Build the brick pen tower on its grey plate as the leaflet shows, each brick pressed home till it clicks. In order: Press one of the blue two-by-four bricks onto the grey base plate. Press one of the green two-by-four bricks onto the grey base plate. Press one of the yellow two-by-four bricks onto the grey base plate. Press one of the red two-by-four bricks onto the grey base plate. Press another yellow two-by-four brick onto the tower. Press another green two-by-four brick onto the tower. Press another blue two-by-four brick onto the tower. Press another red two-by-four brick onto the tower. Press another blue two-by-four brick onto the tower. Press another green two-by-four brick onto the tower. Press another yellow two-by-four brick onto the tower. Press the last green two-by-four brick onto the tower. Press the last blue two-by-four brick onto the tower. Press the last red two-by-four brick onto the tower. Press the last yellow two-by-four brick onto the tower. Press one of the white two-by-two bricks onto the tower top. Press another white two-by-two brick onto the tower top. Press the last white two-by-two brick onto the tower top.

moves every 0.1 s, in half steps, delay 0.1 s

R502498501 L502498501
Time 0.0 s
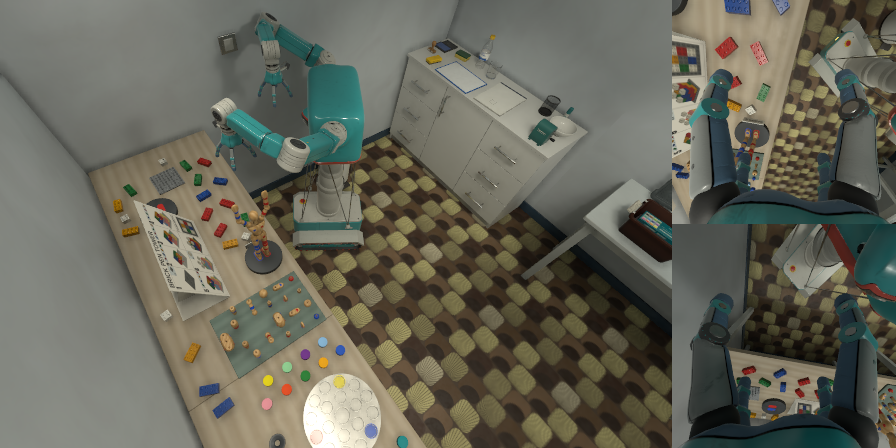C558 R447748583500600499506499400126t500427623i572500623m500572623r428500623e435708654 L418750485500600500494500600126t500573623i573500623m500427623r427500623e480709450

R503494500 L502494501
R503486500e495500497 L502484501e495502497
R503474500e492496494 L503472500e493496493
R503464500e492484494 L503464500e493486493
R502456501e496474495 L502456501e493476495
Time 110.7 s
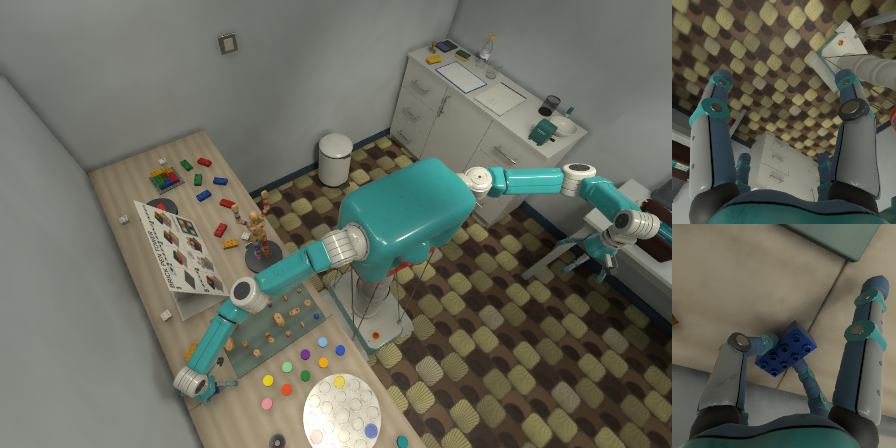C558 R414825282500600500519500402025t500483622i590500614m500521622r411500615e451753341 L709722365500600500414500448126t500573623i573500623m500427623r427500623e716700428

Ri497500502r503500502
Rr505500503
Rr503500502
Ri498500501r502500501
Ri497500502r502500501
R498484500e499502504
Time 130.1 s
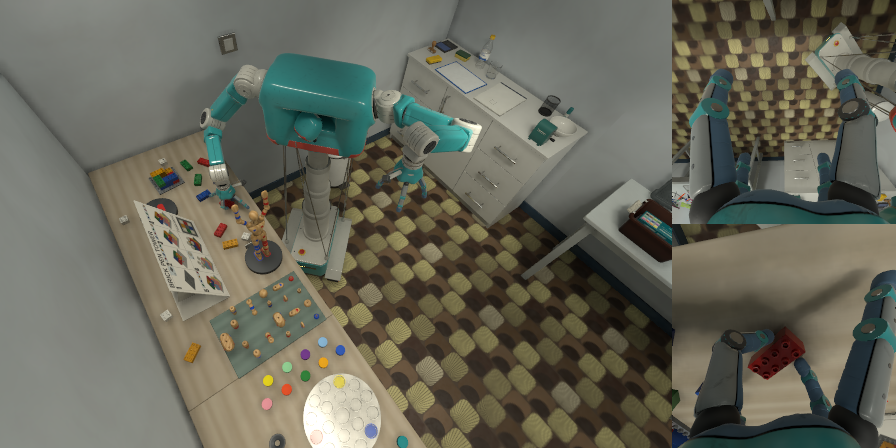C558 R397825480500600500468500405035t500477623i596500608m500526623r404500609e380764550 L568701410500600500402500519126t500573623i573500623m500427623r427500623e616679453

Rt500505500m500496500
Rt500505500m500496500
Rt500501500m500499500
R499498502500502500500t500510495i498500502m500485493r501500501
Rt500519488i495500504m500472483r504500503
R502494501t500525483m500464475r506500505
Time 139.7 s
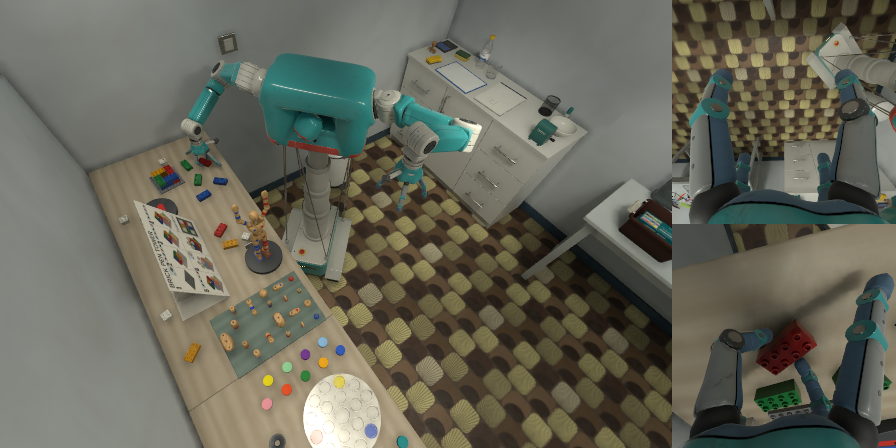C558 R354825546500600500464500407037t500475623i594500611m500526623r403500608e389738600 L568701410500600500402500519126t500573623i573500623m500427623r427500623e616680453

Rt500505500m500495500
Rt500505500m500495500
Rt500505500m500495500
Rt500506497i502500498m500492496r501500501
Rt500515492i500500499m500478488r503500503
R500494500t500523485i497500502m500466477r506500505
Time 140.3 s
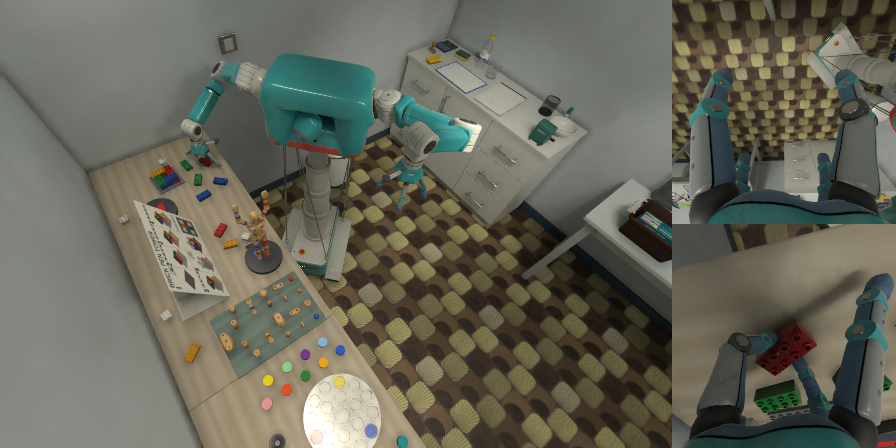C558 R354825546500600500464500407027t500481623i593500611m500522623r404500608e389738600 L568701410500600500402500519126t500573623i573500623m500427623r427500623e616680453

R500468500t500525484i496500503m500465476r507500505
R496440499500498500500t500525484i496500503r506500505
R473426486501484498500i497500502r505500504
R445426470501466498500m500465476r506500504
R423442456500450500500
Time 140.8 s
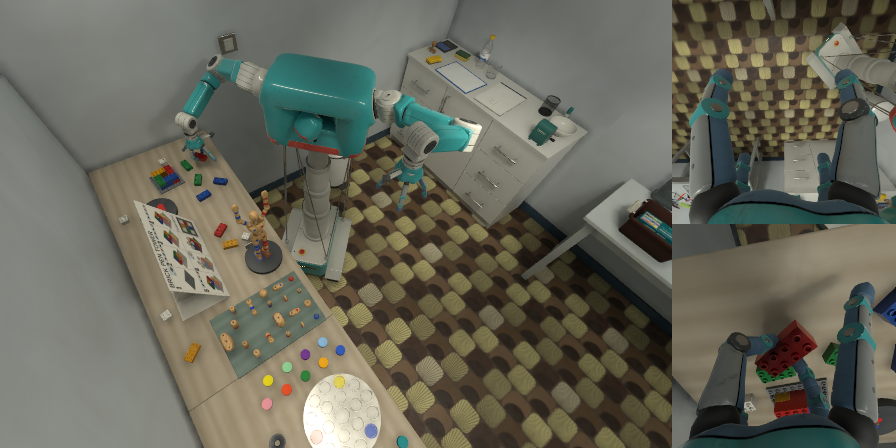C558 R350813543501600500472500404025t500482622i584500618m500521622r411500615e385732601 L568701410500600500402500519126t500573623i573500623m500427623r427500623e616680453

R411462449500438500500
R406474448500430500500i502500499r504500503
R408480452500426500500t500524485r505500503
R410486453500426500500
R414492454500430500500r500500499
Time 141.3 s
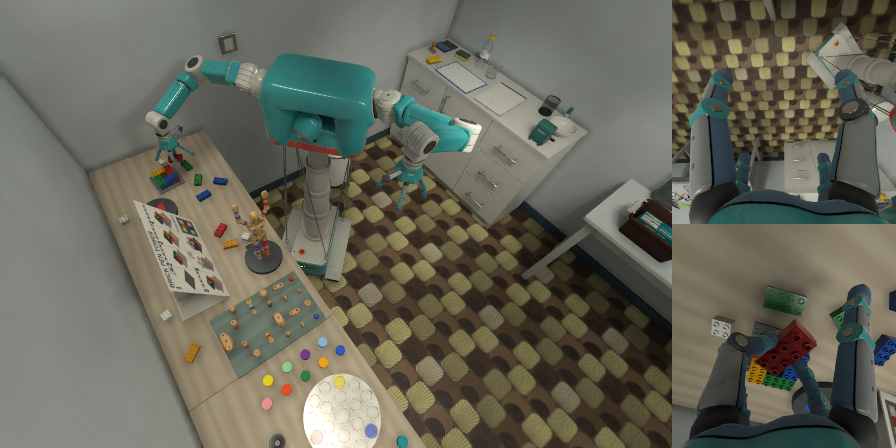C558 R325804530501600501533500406025t500482622i584500618m500521622r419500620e368725585 L568701410500600500402500519126t500573623i573500623m500427623r427500623e616680453

R431506465500446500500r500500499
R454518477500464500500r501500500
R479514491499480502500r505500502
R494506498
hold
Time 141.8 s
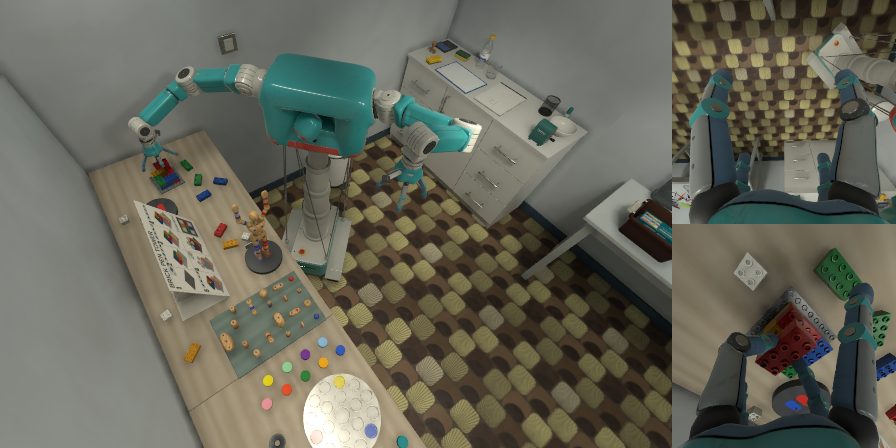C558 R312806522501600500565500424025t500482622i585500618m500521622r422500621e361728570 L568701410500600500402500519126t500573623i573500623m500427623r427500623e616680453

hold
hold
hold
hold
R501512506
R499526507
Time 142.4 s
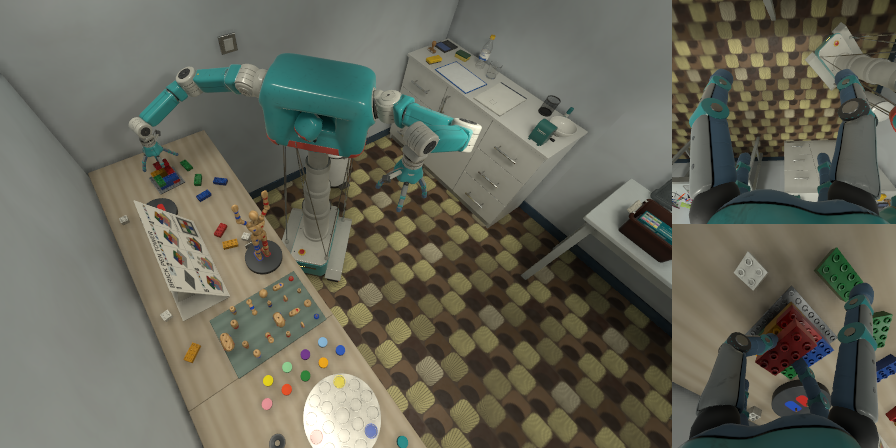C558 R312807523500600500565500424025t500482622i585500618m500521622r424500621e361729570 L568701410500600500402500519126t500573623i573500623m500427623r427500623e616680453

R499526504
R502518501
R502512501
R499508502
R500504500
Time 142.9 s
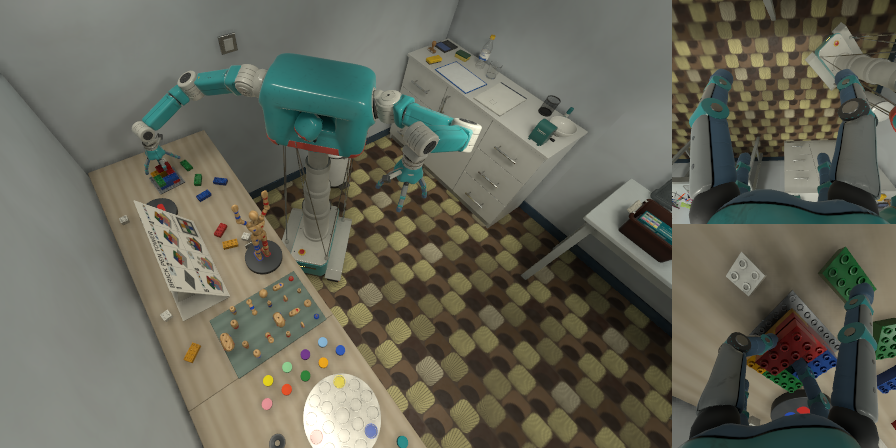C558 R312813523500600500565500424025t500482622i585500618m500521622r424500621e362732568 L568701410500600500402500519126t500573623i573500623m500427623r427500623e616680453

hold
hold
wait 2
R502510501
R502520501
R502524501
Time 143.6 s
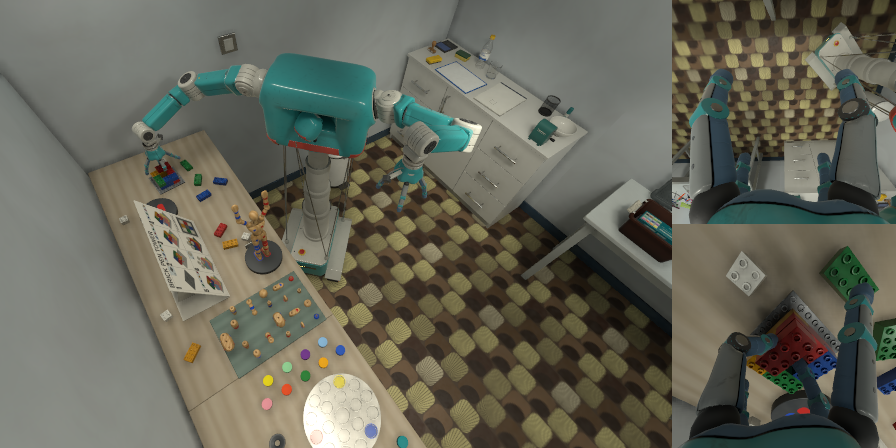C558 R312813523500600500565500424025t500482622i585500618m500521622r424500621e362733568 L569701410500600500402500519126t500573623i573500623m500427623r427500623e616680453

R502526501
R502526501
hold
hold
hold
R502514501t500513493m500481491
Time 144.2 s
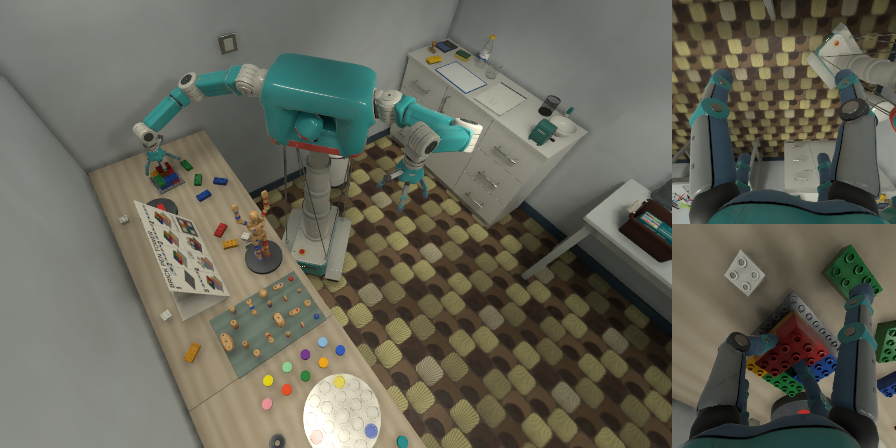C558 R312814523500600500565501424025t500482622i585500618m500520621r424500621e362734567 L569702410500600500402500519126t500573623i573500623m500427623r427500623e616680453

R502506501t500500501m500499500
R500500503t500499500m500501500
R500492503t500498500m500502500
R502482501t500497499m500503500
R500472500t500491500i503500498m500507500r494500497
